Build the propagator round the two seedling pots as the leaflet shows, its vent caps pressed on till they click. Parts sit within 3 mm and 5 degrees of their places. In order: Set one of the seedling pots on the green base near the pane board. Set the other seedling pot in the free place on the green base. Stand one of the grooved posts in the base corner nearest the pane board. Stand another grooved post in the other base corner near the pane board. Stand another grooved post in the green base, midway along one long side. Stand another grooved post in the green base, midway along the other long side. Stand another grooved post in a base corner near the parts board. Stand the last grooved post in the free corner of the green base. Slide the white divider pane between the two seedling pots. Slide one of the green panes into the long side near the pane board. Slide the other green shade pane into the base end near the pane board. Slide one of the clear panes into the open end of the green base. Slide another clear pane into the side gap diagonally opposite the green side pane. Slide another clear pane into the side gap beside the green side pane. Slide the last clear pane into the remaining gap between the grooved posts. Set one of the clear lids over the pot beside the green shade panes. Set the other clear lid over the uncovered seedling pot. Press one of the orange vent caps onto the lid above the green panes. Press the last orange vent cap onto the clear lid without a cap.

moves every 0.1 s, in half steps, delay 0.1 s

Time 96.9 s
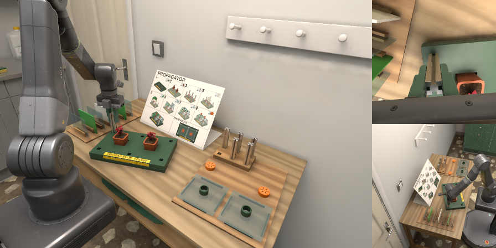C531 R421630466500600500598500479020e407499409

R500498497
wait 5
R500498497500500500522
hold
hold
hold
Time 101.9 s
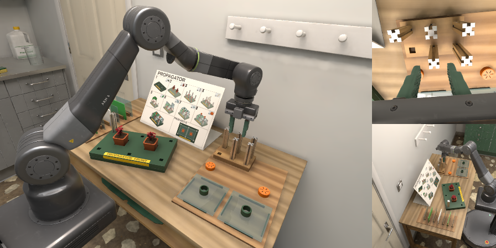C531 R556615426500600500585500447042e475519398

hold
R497518500
R497538500
R497554500
R497560500
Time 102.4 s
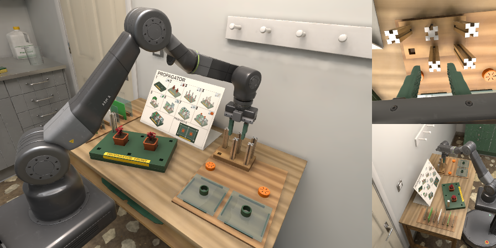C531 R556619426500600500585500447042e477520399

R497554500
R499540498
R496522498
hold
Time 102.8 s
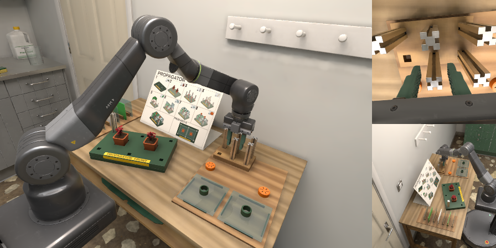C531 R556631426500600500585500447042e480524401

hold
R498496501500500500460
R498498501500500500460
R497498500500500500460
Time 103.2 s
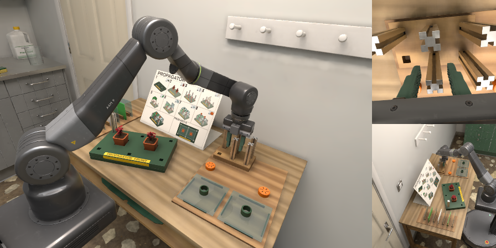C531 R556632426500600500585500447042e480525401

hold
R497496500500500500461
R497498500
hold
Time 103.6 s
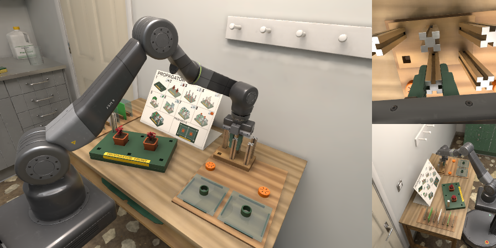C531 R556632426500600500585500447020e480525401

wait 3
R497476500
R497450500
R494428499
R490422497
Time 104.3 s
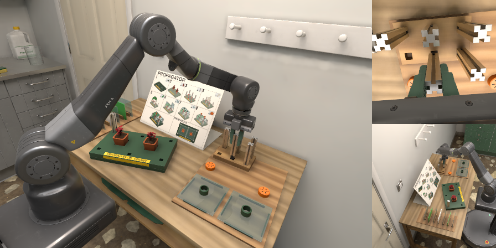C531 R555625426500600500585500447020e479523400

R484432499
R480452497500498500500
R486474498
hold
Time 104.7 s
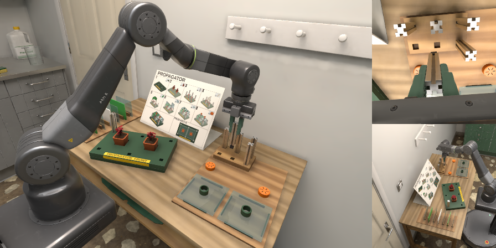C531 R553612425500600500585500448020e473516397

hold
hold
R475498496
R448498493499496498500
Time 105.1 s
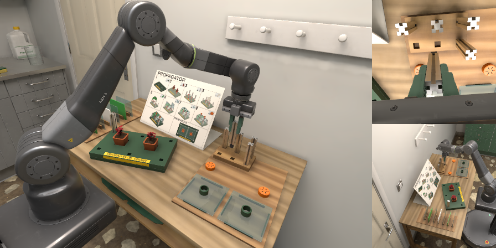C531 R552612425500600500585500448020e473516397

R416498490499494498500
R393500486500494500500
R379500487500492500500
R375500487500492500500
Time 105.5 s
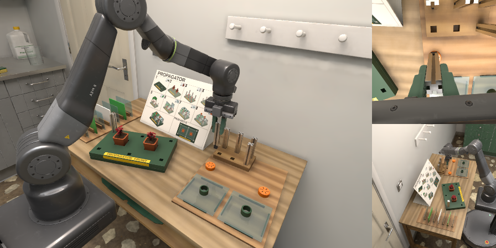C531 R533612423501600500588499452020e461507394

R373500489501492502500
R373500489500490503500
R373500491498490501500
R372500494500492500500
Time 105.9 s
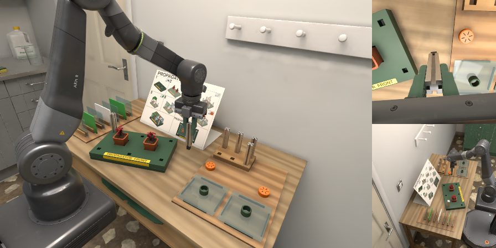C531 R505613421500600500591500458020e443497388

R373498496501492502500
R374500500501492502500
R375500505501492502500
R374500507500492503500
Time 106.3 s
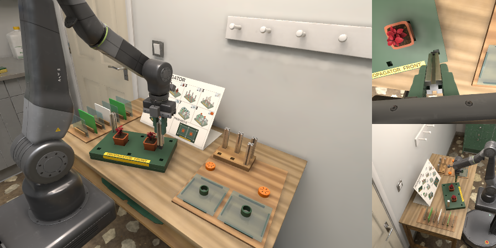C531 R477613421501600500593499464020e427491381

R375500512500492503500
R374500517500490500500
R376500523501490502500
R377502528500492503500
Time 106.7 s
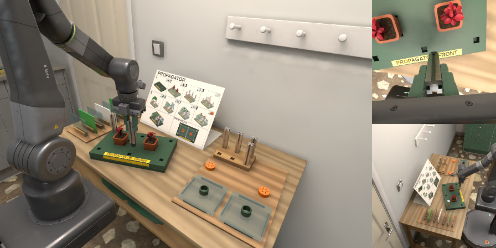C531 R450613423501600500596499470020e414488372

R378502529500492503500
R378504530501492502500
R386514526501492502500
R400524523500492503500
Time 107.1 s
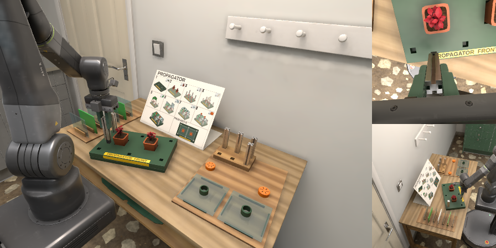C531 R423615429501600500597499476020e410488368

R440534516
R480538510
R498524504
hold
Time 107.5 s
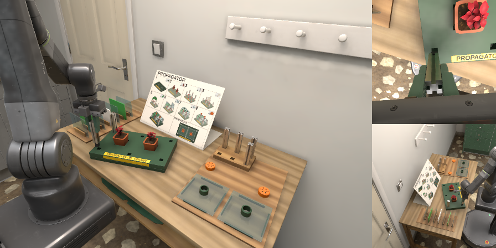C531 R412622432500600499598500479020e406489377

R502500499
hold
hold
R501504502
R501508502
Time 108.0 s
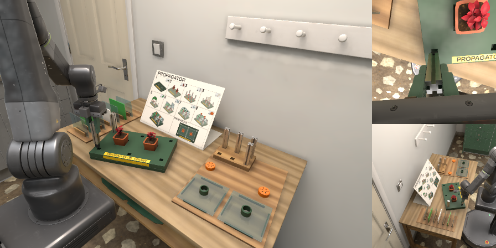C531 R413622432500600500598500479020e406489378

R501510502
R501510502
R500510500
R502510499
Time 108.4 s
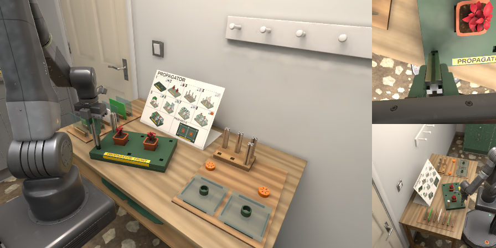C531 R413625433500600500598500479020e406489381

R502510499
R499512498
R499512498
R498510501
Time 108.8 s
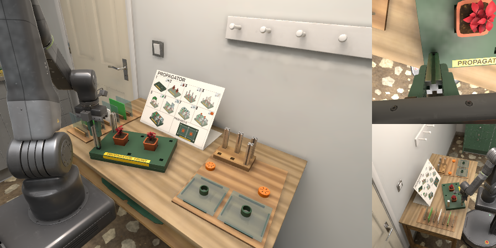C531 R413627432500600499598500479020e405490384

R498510501
R500510500
R499508498501500502500
R499504498
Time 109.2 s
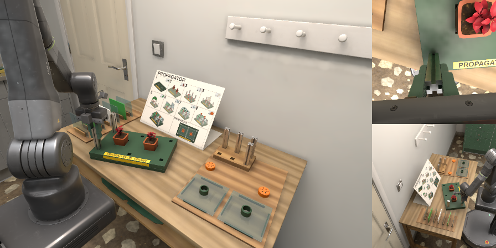C531 R413630432501600499598499479020e405491387

R500500500500500500500
hold
hold
hold
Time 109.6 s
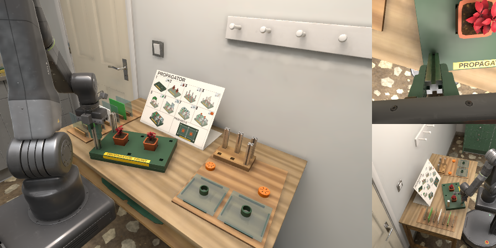C531 R413630432501600499598499479020e404491388

hold
hold
R499500498501500502522
hold
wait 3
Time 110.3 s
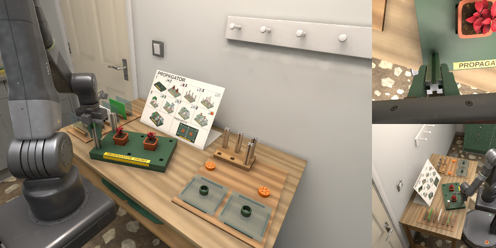C531 R413630432500600500598500479032e404491387

R500498500
hold
R502486499
R502468499
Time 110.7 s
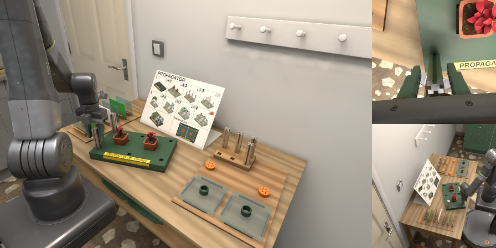C531 R413630433500600500598500479042e404491387

R500454497
R502448499
R513446501500504500500
R530448503500512500500
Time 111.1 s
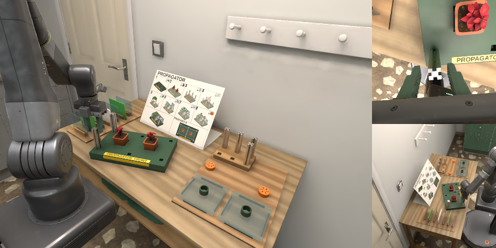C531 R413621432500600500598500479042e406489377

R566462506500526500500
R604480511500542500500
R625494513499550498500
R633502512499552498500
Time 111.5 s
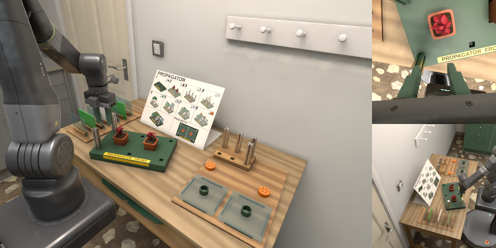C531 R427612434499600500592501460042e410488371

R633504512499552498500
R633504512499552498500
R633504512500552497500
R633504512500552497500
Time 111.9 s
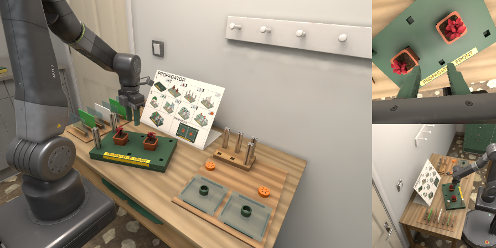C531 R455612437499600500569500428042e418490382

R630504512499552498500
R630504512500552500500
R630504512500552497500
R631504511500552497500
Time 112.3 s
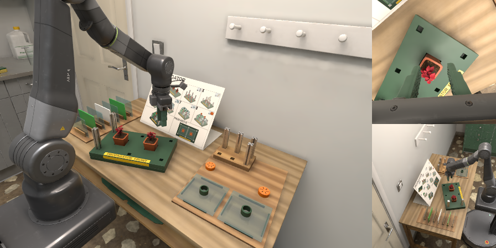C531 R484613439499600500536500407042e432495392

R631504513500552497500
R630504512499552498500
R628504513500552500500
R628502513502552499500
